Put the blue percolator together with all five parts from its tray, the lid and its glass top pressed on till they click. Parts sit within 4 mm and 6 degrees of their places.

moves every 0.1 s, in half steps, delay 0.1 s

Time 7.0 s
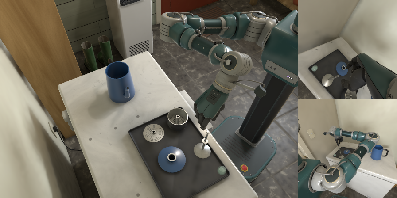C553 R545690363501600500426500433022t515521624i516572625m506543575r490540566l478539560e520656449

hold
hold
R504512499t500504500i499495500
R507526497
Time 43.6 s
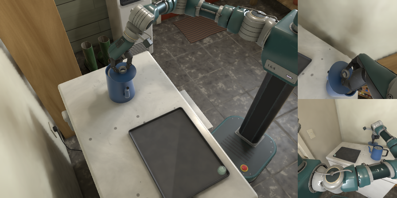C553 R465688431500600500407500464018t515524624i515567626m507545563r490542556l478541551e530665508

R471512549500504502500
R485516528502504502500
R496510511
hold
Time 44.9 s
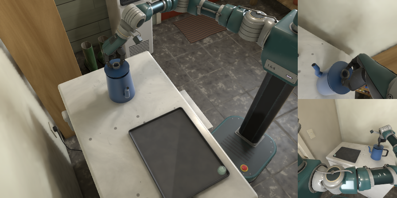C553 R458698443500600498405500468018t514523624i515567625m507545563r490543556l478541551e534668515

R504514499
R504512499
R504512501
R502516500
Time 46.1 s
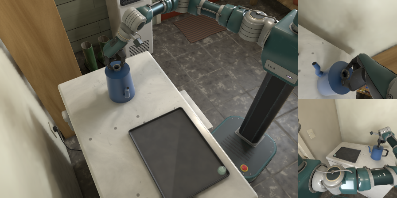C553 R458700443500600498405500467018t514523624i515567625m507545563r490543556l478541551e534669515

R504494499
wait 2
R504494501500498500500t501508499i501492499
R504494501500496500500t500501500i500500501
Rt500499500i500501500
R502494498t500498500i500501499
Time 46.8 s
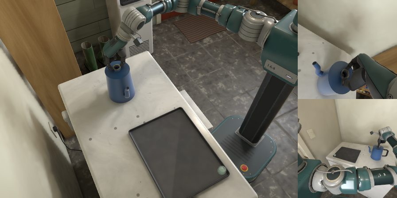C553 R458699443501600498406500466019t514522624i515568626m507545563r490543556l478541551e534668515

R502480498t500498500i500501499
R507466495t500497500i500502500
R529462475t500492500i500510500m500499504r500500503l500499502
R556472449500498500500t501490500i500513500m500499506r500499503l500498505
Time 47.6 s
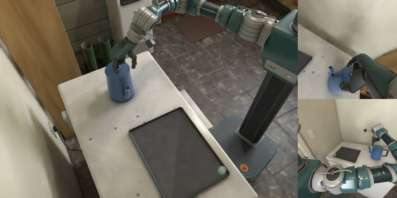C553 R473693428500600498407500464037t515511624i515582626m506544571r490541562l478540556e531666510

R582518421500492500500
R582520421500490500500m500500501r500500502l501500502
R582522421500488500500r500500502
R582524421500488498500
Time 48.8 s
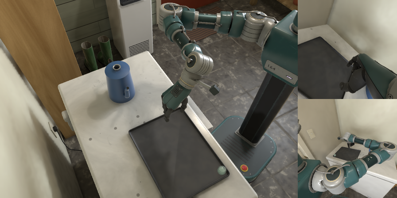C553 R521708379500600499419499442037t515511624i515582626m506544574r490540566l478539559e518667472

R579530423500486500500e496506412
R579530425500488500500
R579532423500488500500
R577536425500488500500
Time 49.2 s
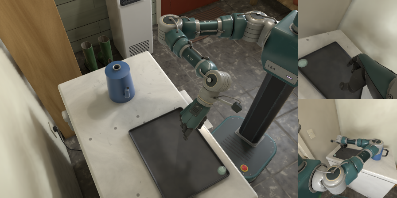C553 R535714366500600500424500435037t515511624i515582626m506544574r490540566l478539559e518668457

R577536425500490500500e519516406
R577538427500492500500
R572540430498492500500
R564544439498494500500
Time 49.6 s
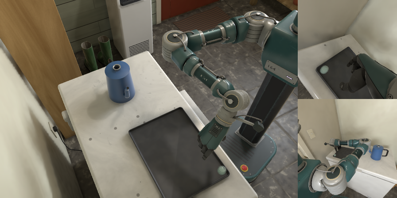C553 R553723348500600500430500429037t515511624i515582626m506544574r490540566l478539559e523673433

R544540457498496500500
R527532476
R512520492500498500500
hold
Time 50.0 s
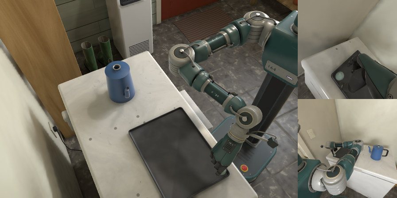C553 R561730340501600500432500427037t515511624i515582626m506544574r490540566l478539559e527677426

R502500500
hold
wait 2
R502508502t500505500i500495500
R501516504
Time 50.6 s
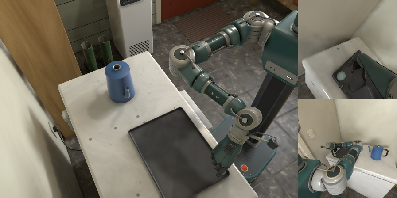C553 R561731340501600500432500426037t515511624i515582626m506544574r490540566l478539559e527678426

R501526504i500495500e499510504
R502528500t500504500i500495500e502508498
R502526498t500504500i500495500
R504520499i500495500
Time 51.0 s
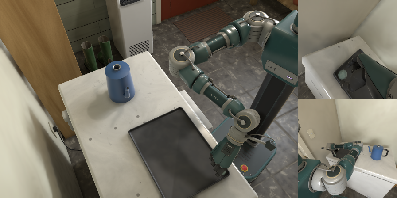C553 R561736341501600500432500426028t515517624i515575626m506544574r490540566l478539559e527680426

R504510501t500504500i500495500
Rt500504500i500495500
R502500500t500504500i500495500
Rt500504500i500494500
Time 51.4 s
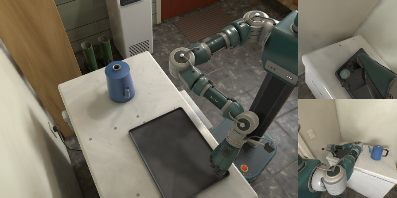C553 R561738341501600500432500426020t515522624i515569626m506544574r490540566l478539559e527681426

Rt500504500i500494500
Rt500501500i500498500
Rt500512497i501488496m500500499r500500499l501500499
Rt501524493i503477491m500500497r500500497l501500497
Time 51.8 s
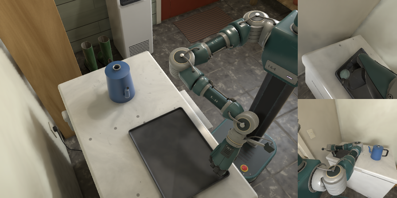C553 R561738341501600500432500426016t515523625i515566626m506544574r490540566l479539559e527681426

Rt503532489i505470487
Rt503531489i505472488m500500497r500500497l501500497
R502496500t503532489i505471488m500500497r500500497l501501497
R502482502t503531489m500500497
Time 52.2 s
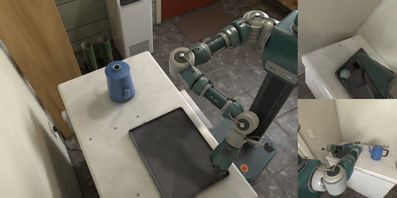C553 R561738341501600500432500426014t515525624i518565625m506544570r491540562l480539555e527681426

R497466506i502470487m500500497r500500497l500500498
R480452523t505531489m500500497r500500497l500500498
R459446543
R442444562m500500497r499501498l500501498e467462579
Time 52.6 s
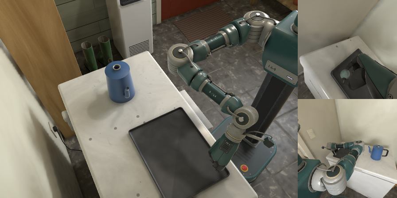C553 R556730345500600500432500426014t515525624i516565625m507544566r491540559l479540553e524677432

R434448571500502500500
R429452574500504500500
R429456574502504500500m500501498r500501499l500501499
R429458574502506500500e486480599
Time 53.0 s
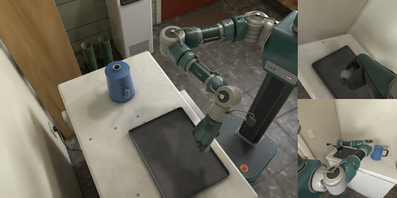C553 R541720360501600500431500428015t515525624i516565625m507544564r490541557l479541551e518671452

R427460574500508502500
R427462574500512502500r500502499l500501500
R427464574502512500500e505486596
R427462574502514500500e510486591
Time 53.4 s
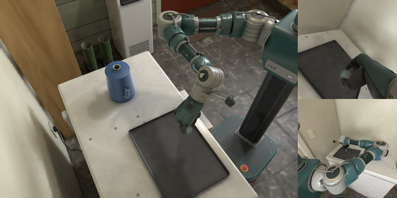C553 R526712376500600499426500433015t515525624i516565625m507545563r490543556l478542551e518668472

R427464576500514500500e516488590
R427466576500514500500e519492583
R425464576502516500500
R425466576502516500500
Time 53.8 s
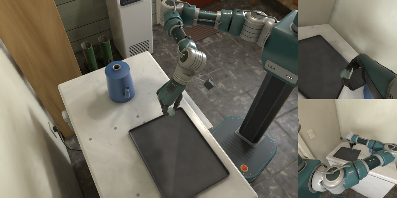C553 R510705392500600500419500441015t515525624i516565625m507545563r490543556l478542551e521666489

R427468576500516500500
R427468578500516502500
R425468578502516502500
R425470576502516500500
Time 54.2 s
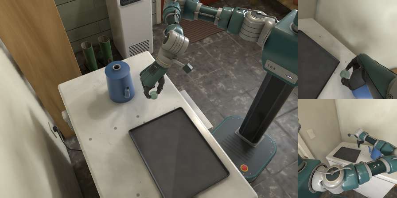C553 R493698408500600500413500451015t515525624i516565625m507545563r490543556l478542551e526666502

R425470576500516500500
R425472578500514500500
R425474578500514502500
R425476578500512502500
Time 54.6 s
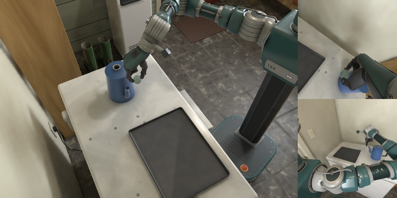C553 R477693424500600499408500460015t515525624i516565625m507545563r490543556l478542551e530667509

R425478578502510502500
R429484574502510500500
R437492564500508500500e508496510
R455502547e508494510
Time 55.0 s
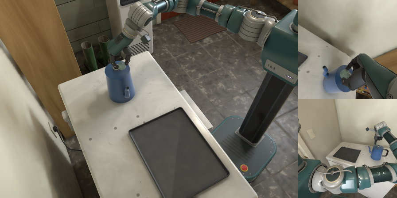C553 R464690438501600500406501466015t515525624i516565625m507545563r490543556l478542551e532667511

R474508530500504502500e506500509
R492508513
hold
hold
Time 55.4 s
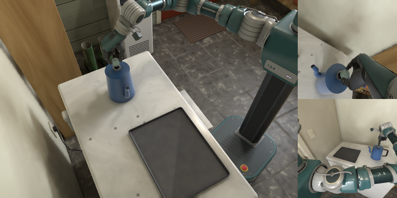C553 R458692443500600500405500468015t515525624i516565625m507545563r490543556l478542551e533666513

hold
hold
R504506499
R505514497
R504516499
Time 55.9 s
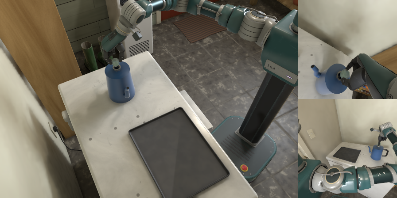C553 R458693443500600500405500468015t515525624i516565625m507545563r490543556l478542551e533667513

R502514498t505531488i505471488
R504514501
R504512499
R504514499
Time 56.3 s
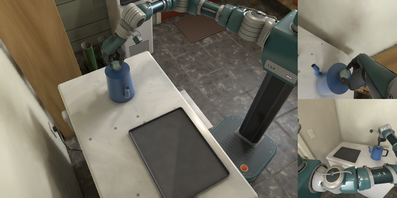C553 R458696443500600500405500468015t517525624i515565625m507545563r490543556l478542551e533667514

R502516498
R502520498
R502524498t502530489
R502526498
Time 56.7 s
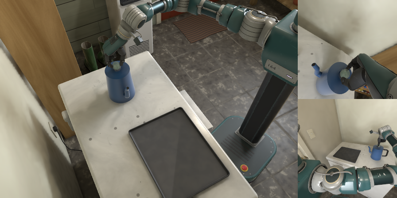C553 R458697443499600499405499468014t517526624i515565625m507545563r490543556l478542551e534668514

hold
R500514498
R500506498
R502500498
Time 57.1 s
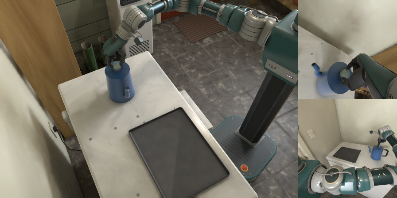C553 R458697443499600499405499468014t517525624i515565625m507545563r490543556l478542551e534668514

R502494498
R503492496
hold
hold
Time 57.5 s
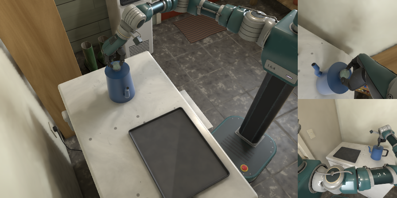C553 R458697443500600500405500468015t517525624i515565625m507545563r490543556l478542551e533668513

R504494499
hold
hold
R504498501
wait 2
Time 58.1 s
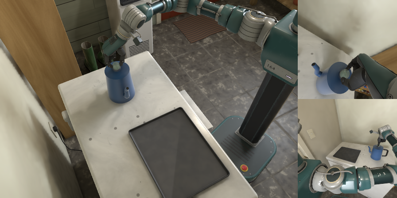C553 R458697443500600500405500468015t517525624i515565625m507545563r490543556l478542551e534668514

hold
hold
Rt501530489i506470487
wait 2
R504496499500502500500t500522494i504478493
R504494499500504500500t500506499i501493499
Rt500499500i500501500
hold
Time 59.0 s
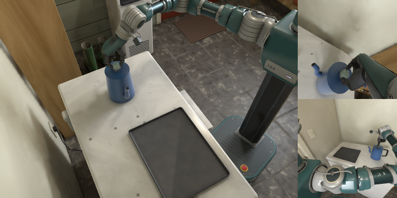C553 R458696443500600500405500470016t517524624i515566626m507545563r490543556l478542551e533667514

Rt500499499i500501499
R502494500t500498500i500502500
R502484500t500494500i500506500m500499502r500499502l500499501
R504468501t499490500i500512500m500499506r500500504l501498503
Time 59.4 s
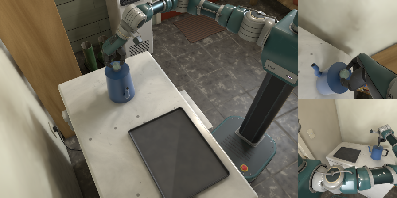C553 R458696443500600500405500470019t517523624i515568625m507545563r490543556l478542551e533667513

R506444501t498489500i500513500m500500507r500499503l501498506
R511426506t498493500i500508500m500500506r500498506l500500504
R525420519502498500500m500500506r500498505l500499503
R539422534r500499505l500500502
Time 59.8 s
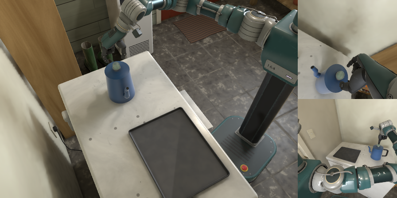C553 R459684444500600499405500470037t515511624i515582626m507544570r490541562l478540556e532665512

R549438544500498500500r500500502
R552454546r500500502l500500502
R544472539
R530484524
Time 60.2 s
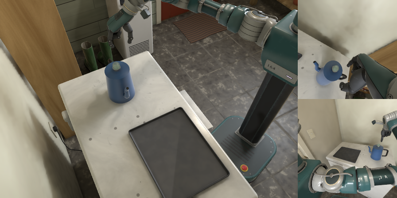C553 R467673451500600499405500468037t515511624i515582626m507544574r490540565l478540558e536665516

R517494509
hold
R504498501
hold
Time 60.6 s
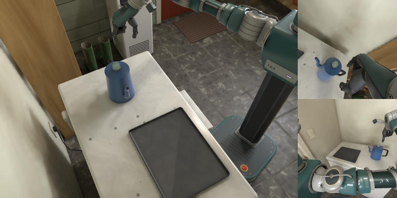C553 R471671455500600500405500468037t515511624i515582626m507544574r490540566l478540559e538666519

hold
hold
hold
hold
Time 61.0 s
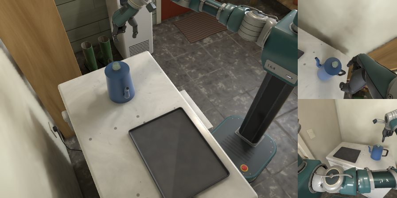C553 R471671455500600500405500468037t515511624i515582626m507544574r490540566l478540559e538666519

hold
hold
hold
hold
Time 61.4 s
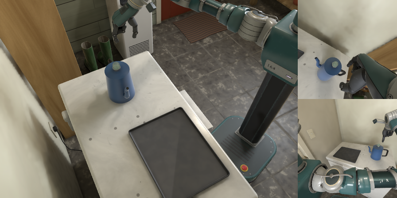C553 R471671455500600500405500468037t515511624i515582626m507544574r490540566l478540559e538666519

done
